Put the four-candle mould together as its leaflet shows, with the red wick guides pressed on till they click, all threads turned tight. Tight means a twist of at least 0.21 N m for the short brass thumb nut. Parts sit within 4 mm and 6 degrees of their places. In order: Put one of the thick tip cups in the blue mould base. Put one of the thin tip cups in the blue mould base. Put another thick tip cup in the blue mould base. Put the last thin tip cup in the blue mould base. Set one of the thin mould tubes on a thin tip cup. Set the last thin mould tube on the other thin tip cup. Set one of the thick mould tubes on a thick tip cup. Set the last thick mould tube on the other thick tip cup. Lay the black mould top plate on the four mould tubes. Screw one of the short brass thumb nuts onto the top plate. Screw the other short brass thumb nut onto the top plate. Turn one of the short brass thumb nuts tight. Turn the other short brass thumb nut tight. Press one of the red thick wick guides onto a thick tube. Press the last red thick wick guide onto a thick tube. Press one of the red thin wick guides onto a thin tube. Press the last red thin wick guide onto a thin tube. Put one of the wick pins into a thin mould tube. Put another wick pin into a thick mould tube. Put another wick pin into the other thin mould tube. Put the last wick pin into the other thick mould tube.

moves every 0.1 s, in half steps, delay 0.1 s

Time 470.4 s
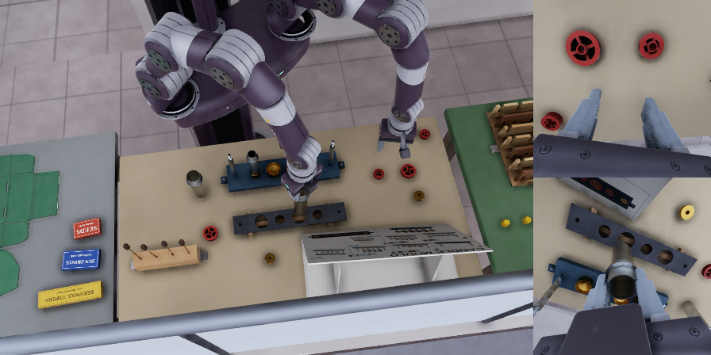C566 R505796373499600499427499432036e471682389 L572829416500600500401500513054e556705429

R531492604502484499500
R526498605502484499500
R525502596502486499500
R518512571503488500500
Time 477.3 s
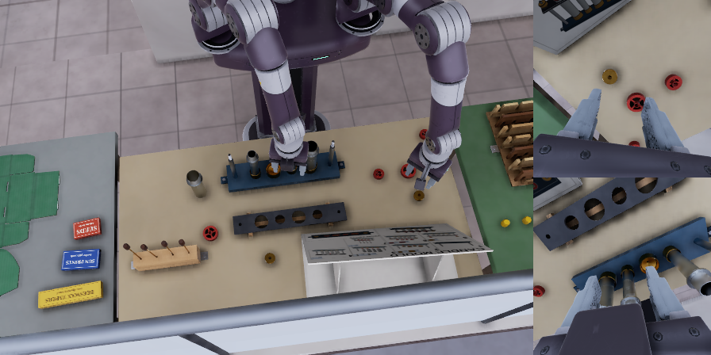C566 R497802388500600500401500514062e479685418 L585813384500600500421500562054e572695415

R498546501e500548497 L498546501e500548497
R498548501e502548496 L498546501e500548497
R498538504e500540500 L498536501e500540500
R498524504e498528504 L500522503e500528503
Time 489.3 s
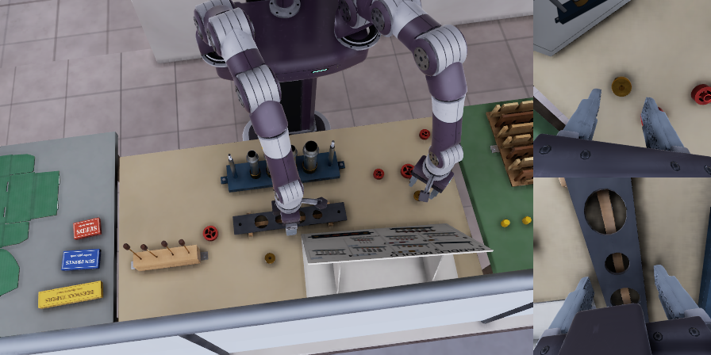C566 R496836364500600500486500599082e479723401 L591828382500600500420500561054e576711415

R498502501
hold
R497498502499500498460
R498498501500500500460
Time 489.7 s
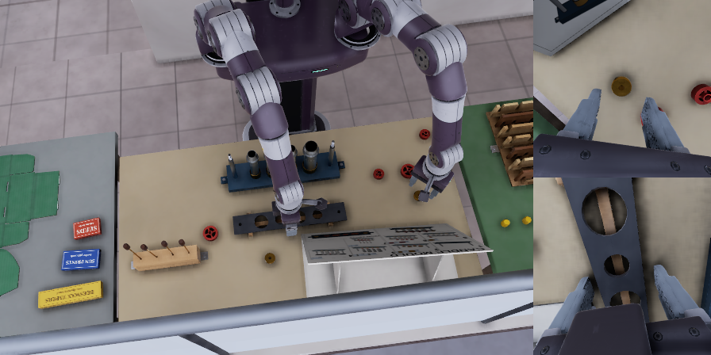C566 R496837364500600500486500599082e479724401 L591828382500600500420500561054e576711415

R498498501500500500460
R498498501500500500460
R498498501500500500490
R498498501500500500490
R498498501500500500490
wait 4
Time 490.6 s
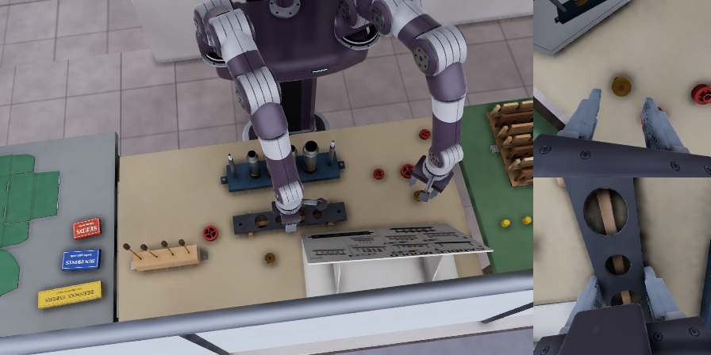C566 R496837364500600500486500599056e479724401 L591828382500600500420500561054e576711415

R498472504
R498444504
R497418512
R497404522500500500500
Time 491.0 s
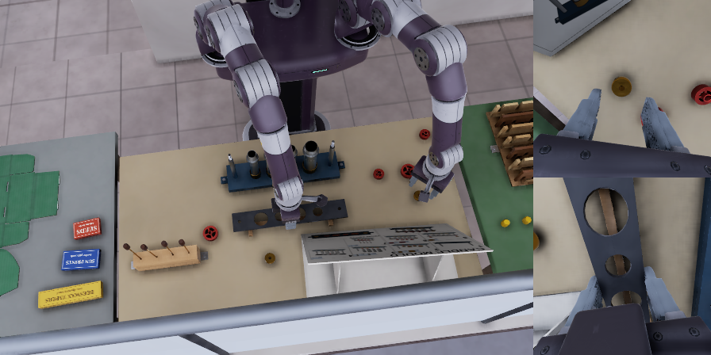C566 R496829364500600500486500599056e479719402 L591828382500600500420500561054e576711415

R495398534
R493402540
R493406538
R494412535
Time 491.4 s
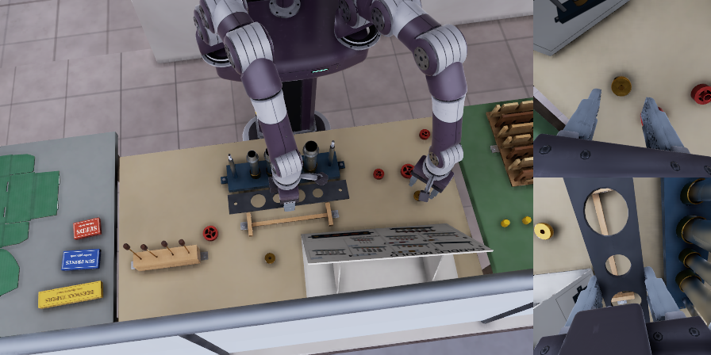C566 R495808372501600499486501599056e476701411 L591828382500600500420500561054e576711415

R496428528
R496450521503496500500
R497472510501478502500
R500488503500456500500
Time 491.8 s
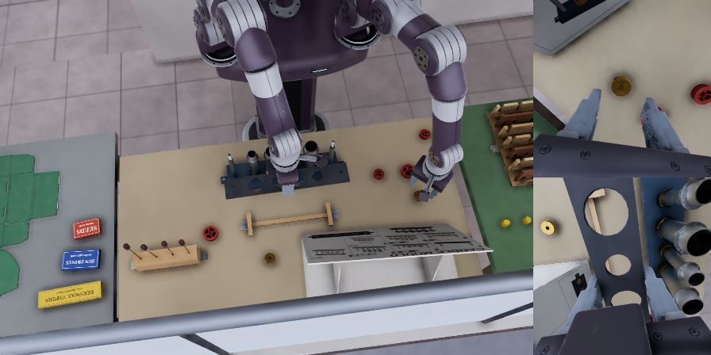C566 R494795377500600500483500599056e473689420 L591828382500600500420500561054e576711415

R498496501500428500500
R497498502500408500500
R497498502502400499500
R497498502502400499500
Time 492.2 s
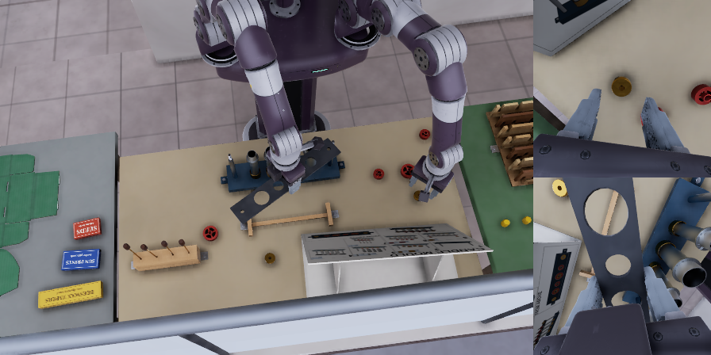C566 R494795377500600500431500573056e473689420 L591828382500600500420500561054e576711415

R498498501500400500500
R498498501500398500500
R498498501500398500500
R498498501499398498500
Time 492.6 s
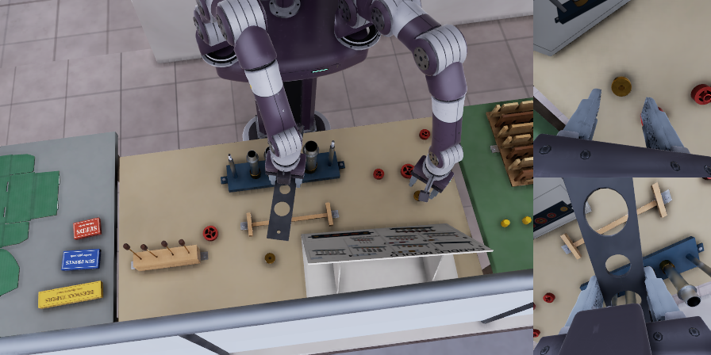C566 R494795377500600500400500503056e473689420 L591828382500600500420500561054e576711415

R500498503499398498500
R498498504500398500500
R497498502500398500500
R498498501500396500500
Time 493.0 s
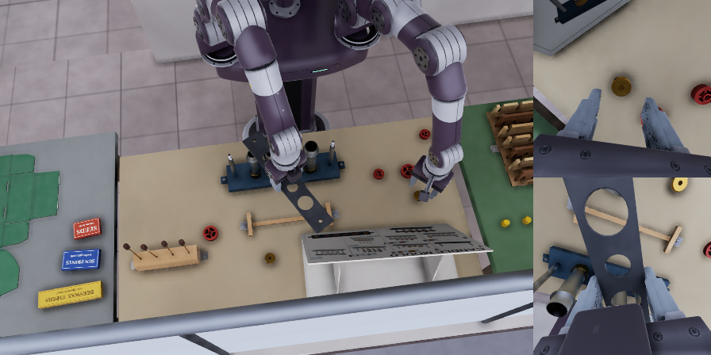C566 R495795377500600500426500432056e473689420 L591828382500600500420500561054e576711415

R498498501500396500500
R497498502500402500500
R497496502500420500500
R498496501500444500500
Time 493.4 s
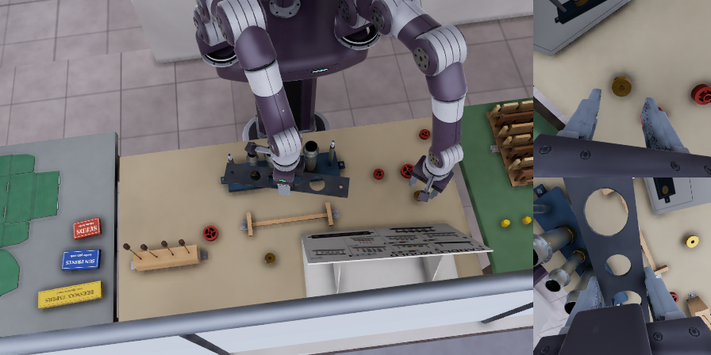C566 R494795377500600500493500400056e473689420 L591828382500600500420500561054e576711415

R498498501500470500500
hold
R498498501500498500500
hold
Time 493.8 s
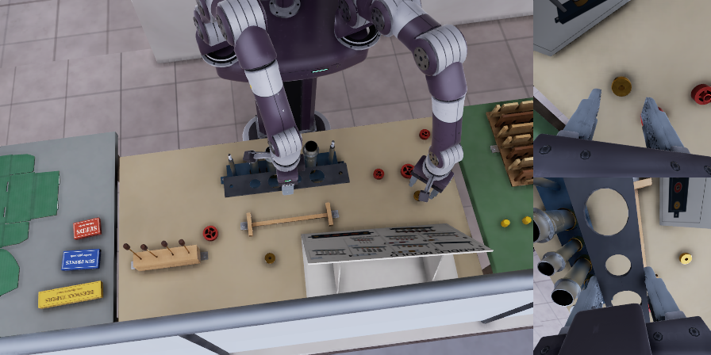C566 R494795377500600500513500401056e473689420 L591828382500600500420500561054e576711415

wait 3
R498498504
hold
R497496502499498498500
R497496502
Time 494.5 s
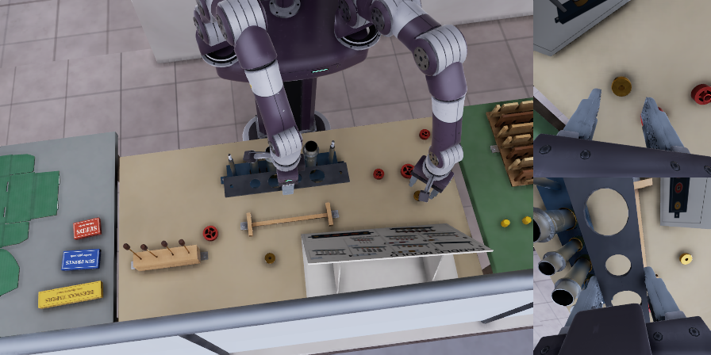C566 R495795377500600500513500401056e473689420 L591828382500600500420500561054e576711415

R497498502500500500500
hold
R497498510
R496496525
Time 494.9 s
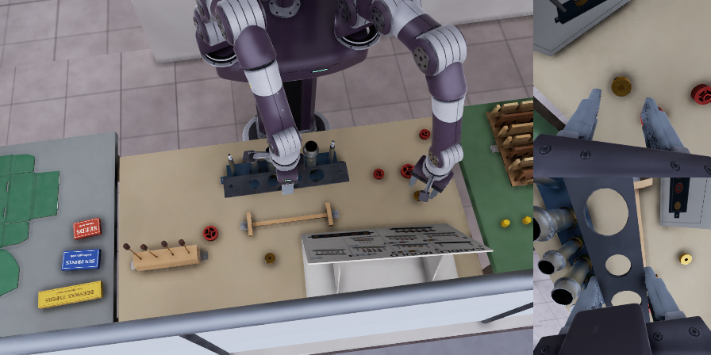C566 R494795377500600500514500401056e473689420 L591828382500600500420500561054e576711415

R492496546 L497504500
R490498567 L496520495
R490500580 L496532491
R490500580 L495536494
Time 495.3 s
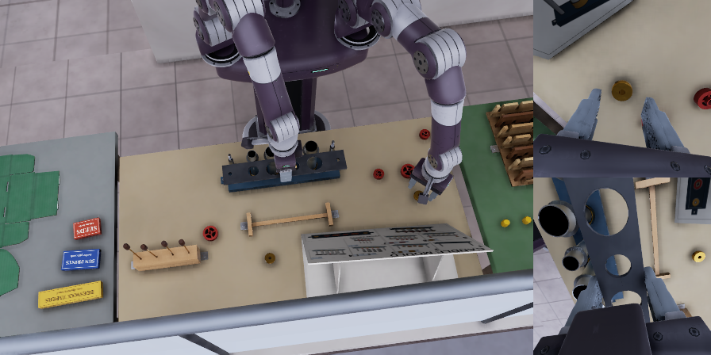C566 R493795388500600499514499401056e472685426 L591831381500600500420500560054e576713414

R490502570 L496532498
R491504554 L497526500
R494506535 L498516501499500498460
R496506518 L498506501499500498460
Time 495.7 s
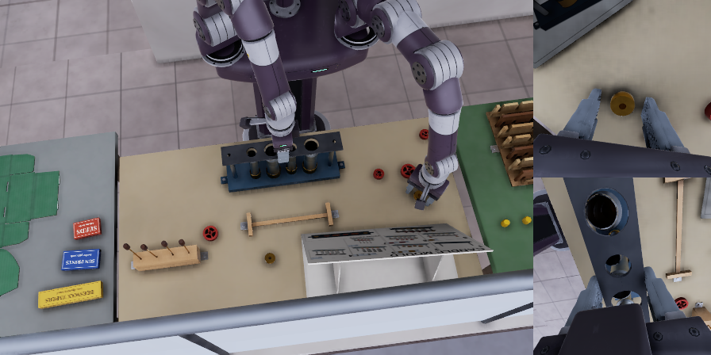C566 R491796401500600499514499401056e471681433 L590838380500600500420500560054e576720412

R499504508 L498500501500500500460
L498498501500500500471
hold
hold
hold
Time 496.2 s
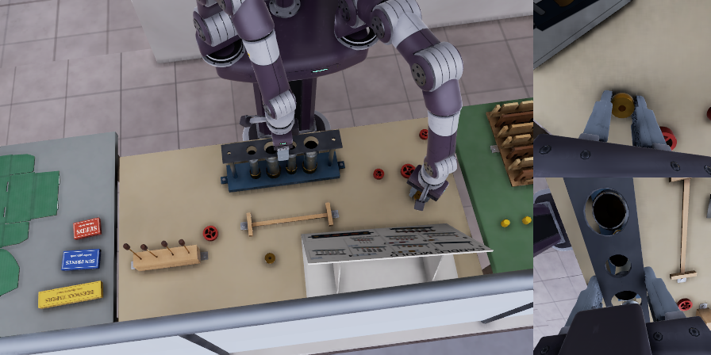C566 R491797403500600500514500401056e471681434 L590838380500600500420500560028e576720411

hold
R497502502
R497504502
R497508500
R498510497
R497508500
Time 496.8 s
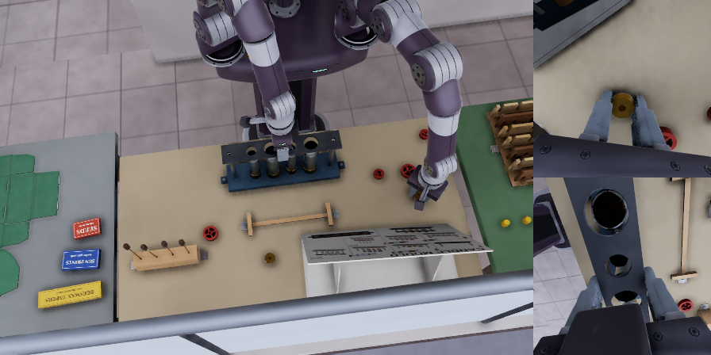C566 R491798403500600500514500401056e472682433 L590838380500600500420500560028e576720411

R500506503
hold
hold
hold
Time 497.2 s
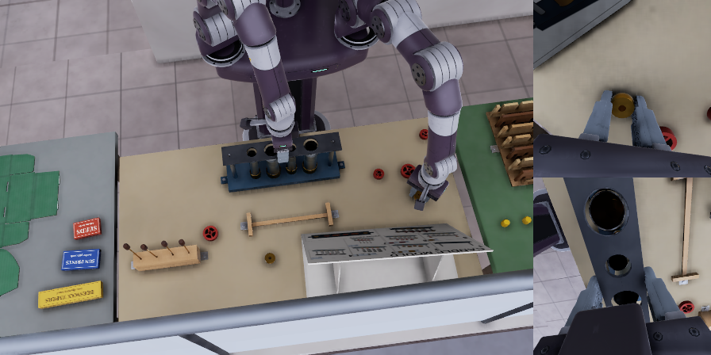C566 R491800403500600500514500401056e472683432 L590838380500600500420500560028e576720411

R498500501
R500504503
R500510503
R497512502
R497508502
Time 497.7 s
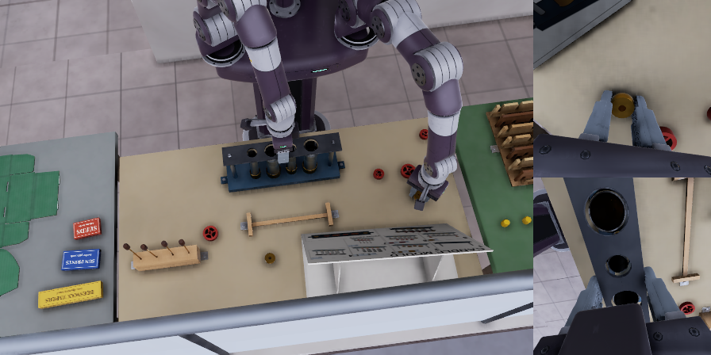C566 R491802403500600500514500401056e473684431 L590838380500600500420500560028e576720411

hold
hold
hold
R495506496
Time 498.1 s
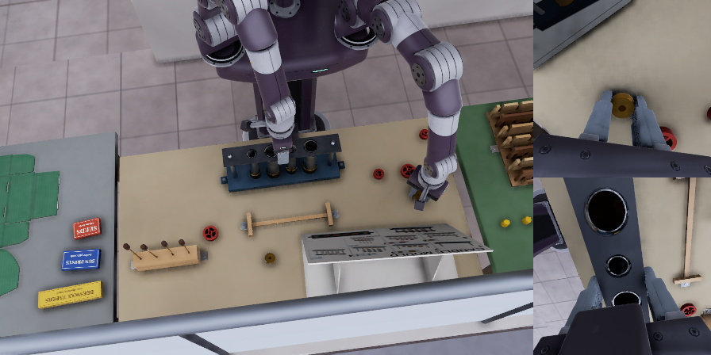C566 R491803403500600500514500401056e473685430 L590838380500600500420500560028e576720411

R490516493
R491516494
R491514494498500501500
R494510495
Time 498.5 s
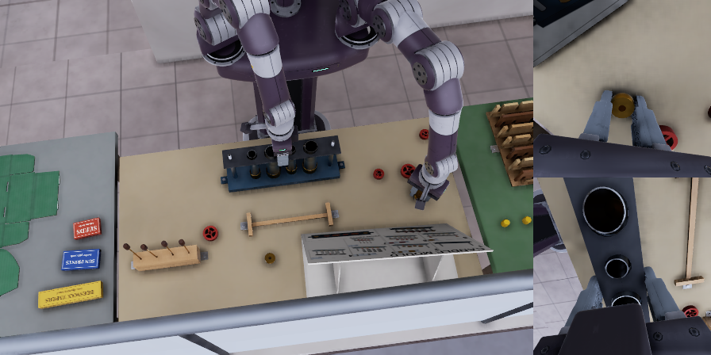C566 R491805402500600500514500401056e474687428 L591838381500600500420500560028e576720411

hold
hold
hold
R496504498
R500504503
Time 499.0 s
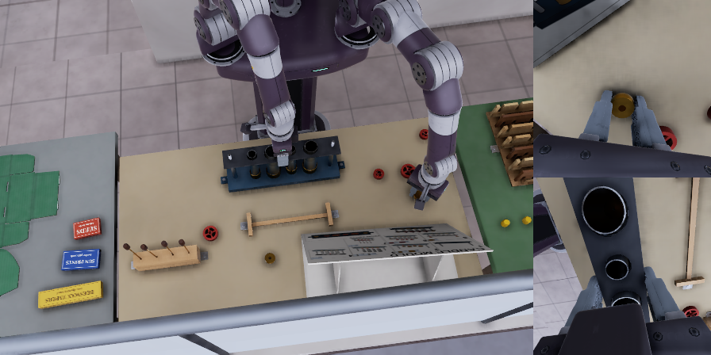C566 R491806402500600500514500401056e474687428 L590838381500600500420500560028e576721411

R501504504
R502506506
R503506508
R504506509
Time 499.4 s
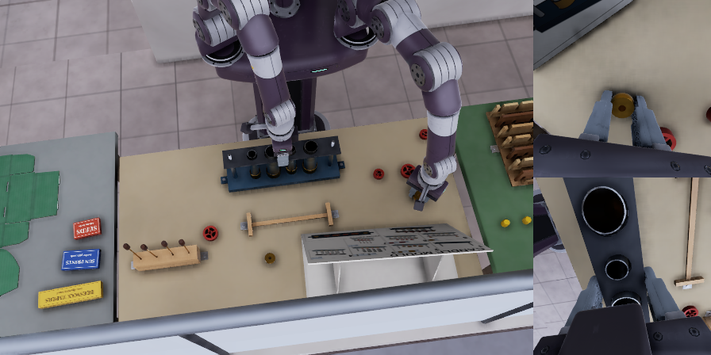C566 R491806402500600500514500401056e475687429 L590838380500600500420500561028e576721411

R502500506
R502500509
R499502506
R497502502
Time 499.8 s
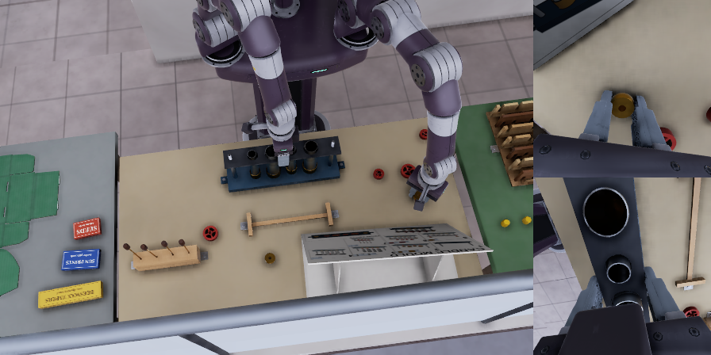C566 R491807403500600499514499401056e475687429 L590838380500600500420500560028e576720411

R496502501
hold
hold
hold
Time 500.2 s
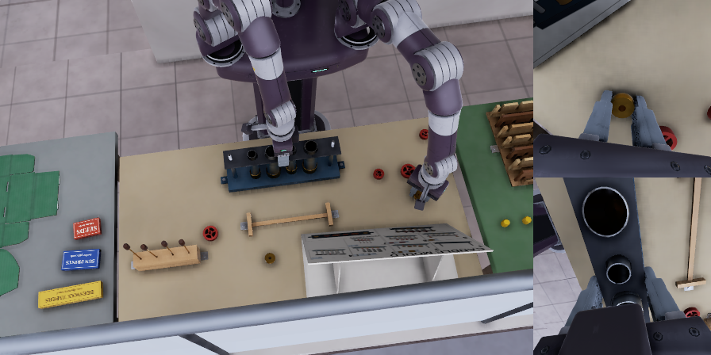C566 R491807403500600500514500401056e475688428 L590838381500600500420500560028e576720411

R498502501500500500510
hold
hold
hold
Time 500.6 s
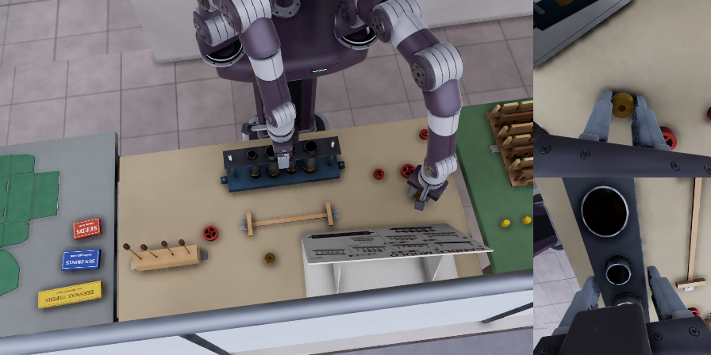C566 R491808403500600500514500401066e475688428 L590838380500600500420500560028e576720411

R497482502 L497484502
R498456501 L494460505
R498438491 L482436516
R494436475 L465424534
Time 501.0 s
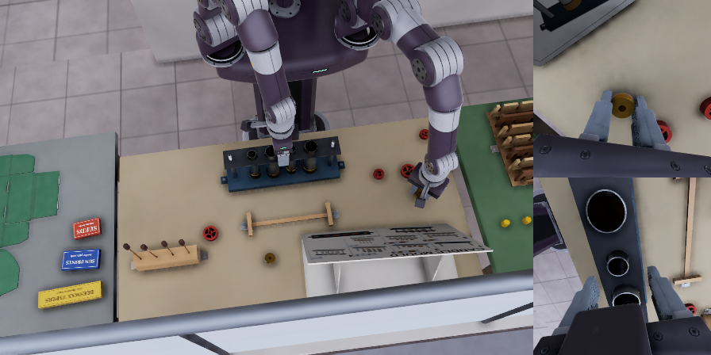C566 R491802402500600499514499401066e474685430 L590833381500600500420500560028e576717412

R489448448500500500488 L449424546
R486468418 L441430552
R484492399 L436434555
R484512395 L434438555
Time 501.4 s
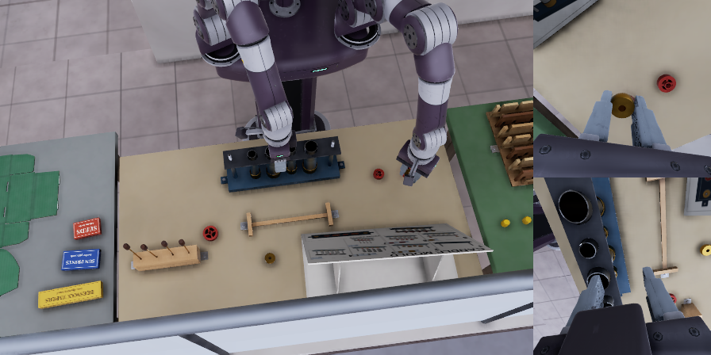C566 R489792389500600500514500401054e469682430 L579817391501600499420501561028e569700419

R483528398500500500500 L428440554
R484544405 L423442550
R483556410 L419444546
R484564412 L414446539
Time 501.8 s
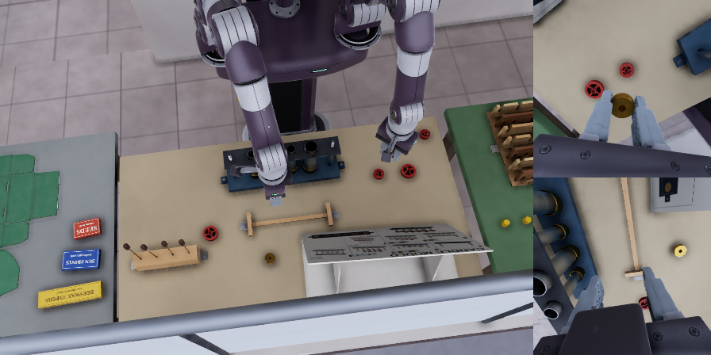C566 R486799367500600501514501401054e469692415 L563805402501600499420501560028e558686429

R485568416 L411450532
R487570420 L408454524
R487572422 L406462521
R488572424 L409470518
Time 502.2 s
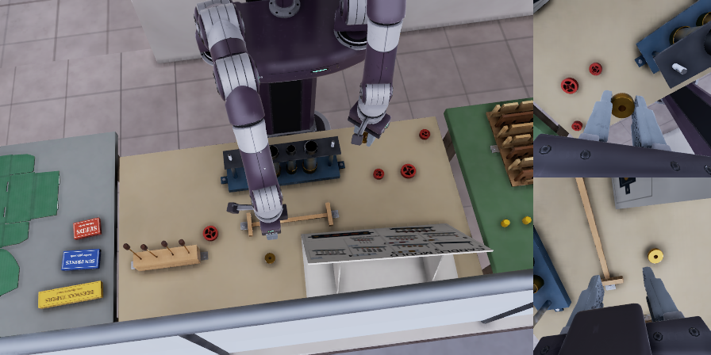C566 R484814348500600502514502401054e469711400 L544794408501600500420501560028e545676439

R489562436 L424484515
R492548453 L446500511
R496530471 L470508507
L488506504
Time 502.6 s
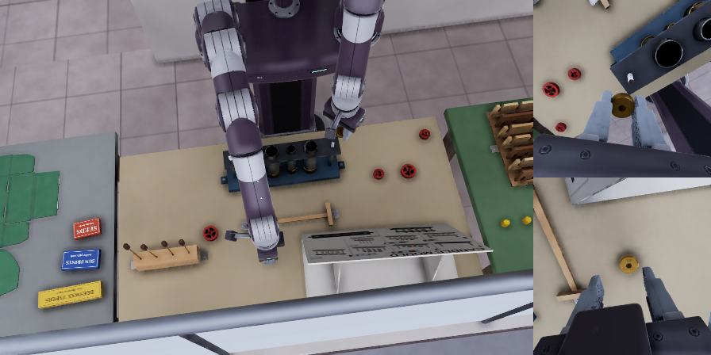C566 R482826336500600501514501401054e468731392 L530792410501600500420500561028e537674443

hold
hold
hold
hold
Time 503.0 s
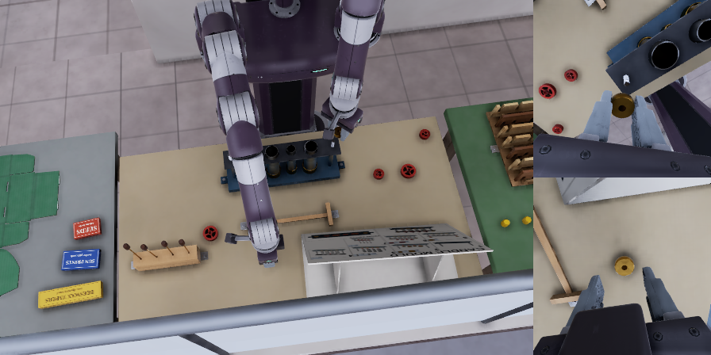C566 R482827335500600500514500401054e468733392 L529793410500600500420500560028e536675443

hold
R503498500
hold
hold
hold
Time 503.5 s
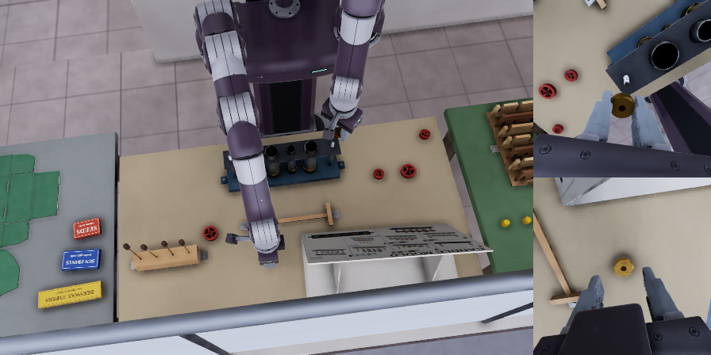C566 R482827335500600500514500401054e468734392 L529793410500600500420500560028e536675443

R501514502 L491498494
R502530499 L482500486
R502538499 L482504483
R501538502 L487506490
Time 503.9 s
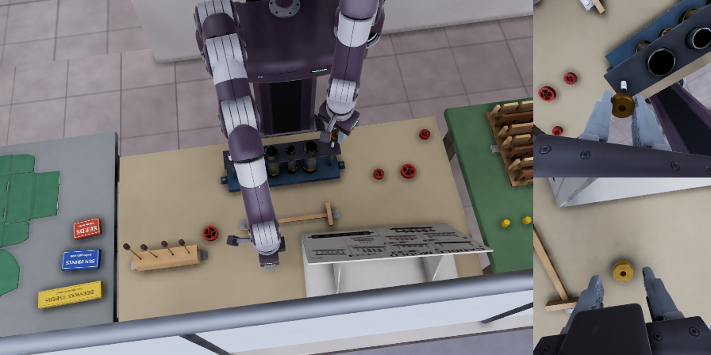C566 R482831334500600500514500401054e468737391 L527793408500600500420500560028e535675442

R501530502 L495506496
R500520503500500500460 L500508503
R500508503500500500460 L501512504
R500502503498500501460 L500516503
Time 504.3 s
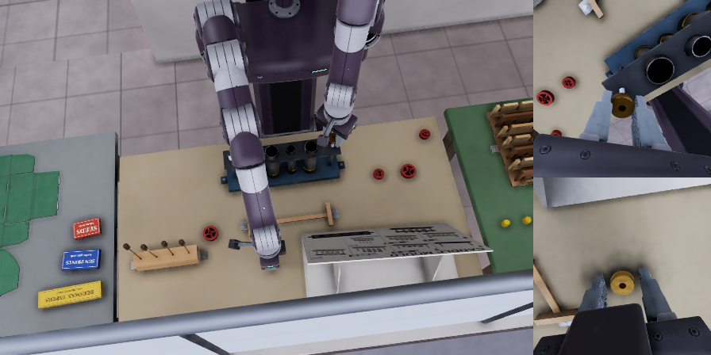C566 R482837334500600501514501401031e468744391 L526796407500600500420500560028e534677439

R500500503498500501490 L501510502
R500498503500500500490
R500498503500500500490 L500498503
hold
hold
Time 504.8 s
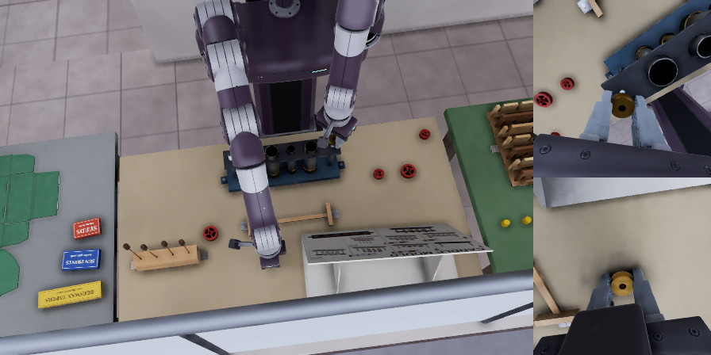C566 R482837334499600500514500401029e468744391 L526797407500600500420500560028e534678438

hold
L500510503
L500522503
L501522502
L501516502
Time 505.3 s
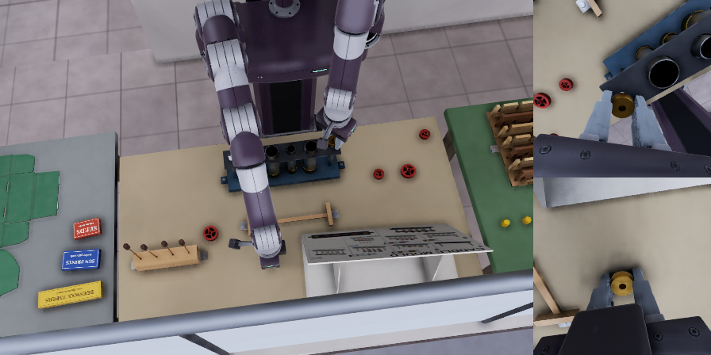C566 R482837334499600500514500401029e468744391 L526800407500600500420500560028e533680436

L498508501
hold
hold
R500474503500496500500
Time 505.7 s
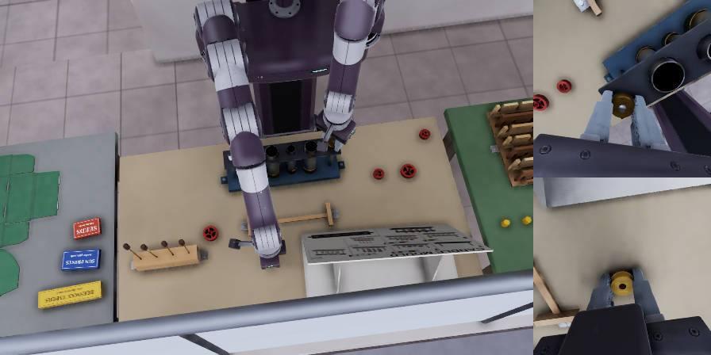C566 R482837334499600500514500401029e468744391 L526802407500600500420500560027e533681434

R499444506500488500500
R493420518500480500500
R488410534502472499500
R482410549502470499500
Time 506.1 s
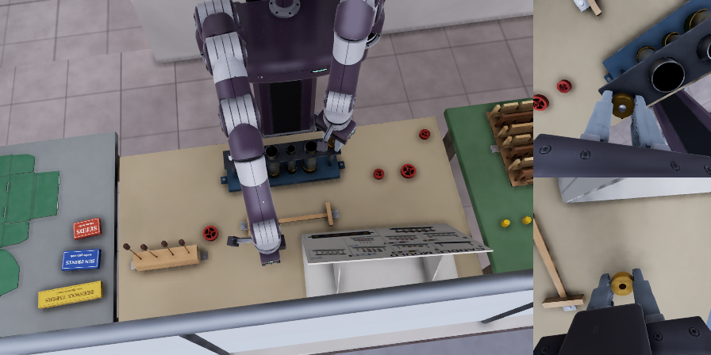C566 R482828336499600499522500402029e468733392 L526802407500600500420500560027e533681434

R477416562503468500500
R473424570503468500500
R472428573503468500500
R472430576503468500500
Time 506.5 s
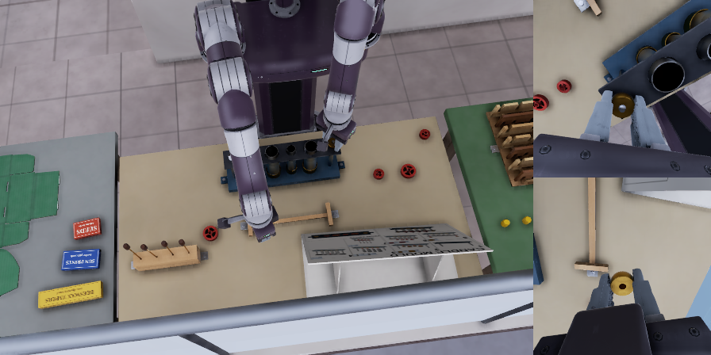C566 R477810348500600499544499410029e465709400 L526802407500600500420500560027e533681434

R472430576503468500500
R472430576501468502500
R470430577501468502500
R470436580503468500500
